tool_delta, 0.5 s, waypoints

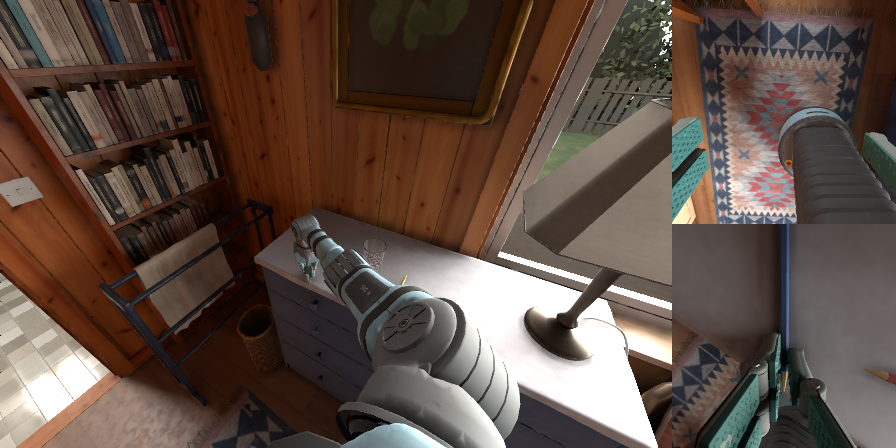R -90 641 603, -2 98 18, 99 0 11, 6. L -566 499 -2, 0 100 0, 51 0 86, 120. Camera 664, 0 58 81, 100 0 0

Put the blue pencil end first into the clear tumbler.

R532542429485494446494 L500500500
